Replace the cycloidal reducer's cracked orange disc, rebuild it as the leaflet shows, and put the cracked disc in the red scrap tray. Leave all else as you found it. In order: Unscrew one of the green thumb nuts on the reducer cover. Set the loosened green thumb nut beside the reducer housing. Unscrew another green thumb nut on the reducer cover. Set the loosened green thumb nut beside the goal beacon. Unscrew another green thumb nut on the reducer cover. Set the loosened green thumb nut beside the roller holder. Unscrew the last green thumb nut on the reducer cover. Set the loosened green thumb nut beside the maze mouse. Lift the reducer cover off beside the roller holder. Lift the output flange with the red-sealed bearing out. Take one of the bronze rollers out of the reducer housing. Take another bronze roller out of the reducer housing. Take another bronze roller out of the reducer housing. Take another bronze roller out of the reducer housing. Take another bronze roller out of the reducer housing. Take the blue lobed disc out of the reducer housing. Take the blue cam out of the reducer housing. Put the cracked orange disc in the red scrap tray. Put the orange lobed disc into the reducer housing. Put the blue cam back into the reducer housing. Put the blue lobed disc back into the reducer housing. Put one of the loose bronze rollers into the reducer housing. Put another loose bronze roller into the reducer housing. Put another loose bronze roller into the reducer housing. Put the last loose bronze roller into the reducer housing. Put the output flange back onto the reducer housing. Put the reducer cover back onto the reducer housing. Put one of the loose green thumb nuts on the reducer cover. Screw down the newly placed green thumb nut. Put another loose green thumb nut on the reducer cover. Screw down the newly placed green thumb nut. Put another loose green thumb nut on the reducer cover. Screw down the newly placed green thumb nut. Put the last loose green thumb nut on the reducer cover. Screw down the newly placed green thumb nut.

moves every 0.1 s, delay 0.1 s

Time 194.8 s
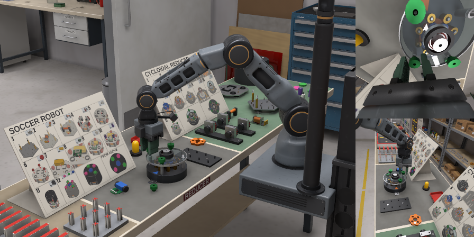C522 R472707683501600500566500425030e548618684

hold
hold
R501500500500495501500
R501500500500475500500
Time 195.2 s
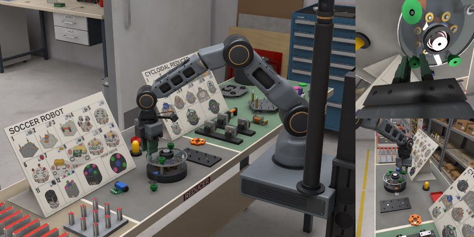C522 R472707683500600500564500423023e548618684

R501500500500453500500
R501500500500443500500
R500500500499441500500
R500500500499441499500
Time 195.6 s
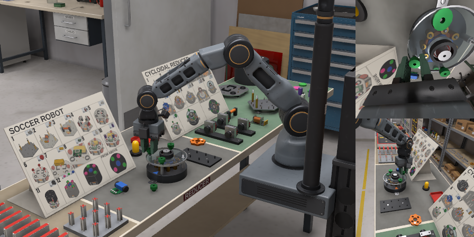C522 R472707683500600500596500471023e548618684

R500500500500441500500
R500500500500440500500
R500500500499441500500
R500500500499441500500
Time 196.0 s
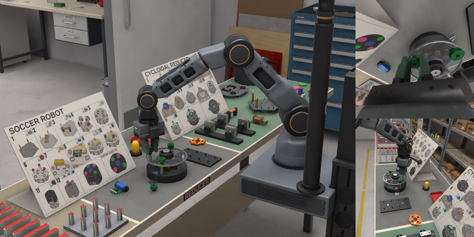C522 R473707683500600500582500557023e548618684

R500500500500441500500
R499500500500440500500
R499500499499441500500
R499500499499441500500
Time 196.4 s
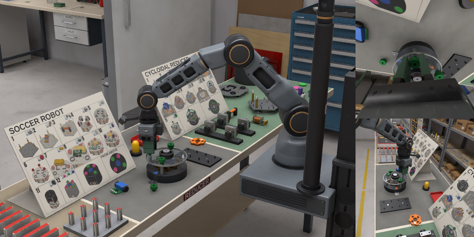C522 R473707683500600500507500600023e548618684

R499500499499441500500
R500500499500441500500
R500500499500440500500
R500500499499441500500
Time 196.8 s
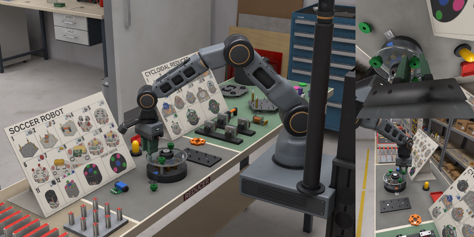C522 R473707683500600500427500568023e548618684

R500500499499441500500
R500500499499442500500
R500500499500441500500
R500500499500440500500
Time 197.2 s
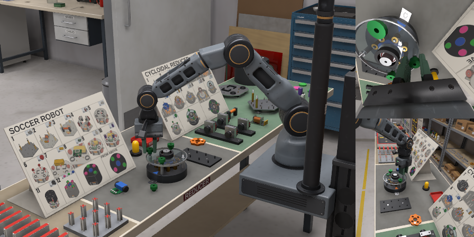C522 R472707683500600500401500486023e548618684

R500500499499441500500
R500500499499441499500
R500500499499445499510
R500500499500467500507
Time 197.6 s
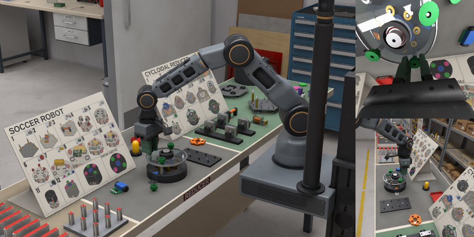C522 R472707683500600500450500413023e548618684

R500500499500488501500
hold
hold
hold
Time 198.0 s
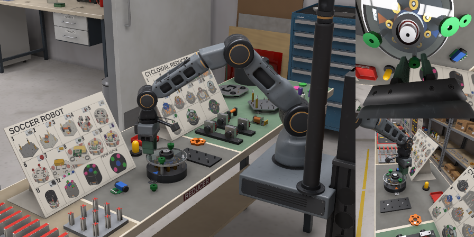C522 R472707683500600500479500402030e548618684

R500500501500505500500
R500500501500526500500
R500500501500547500500
R500500500500557500500
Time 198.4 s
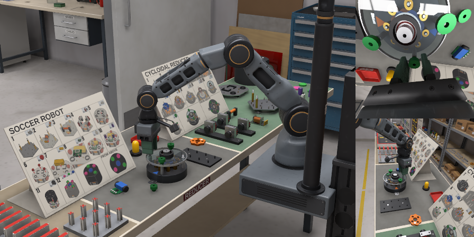C522 R472707683500600500463500407030e548618684

R500500500500559500500
R500500500501560500500
R501499500501560500500
R501499500500559500500
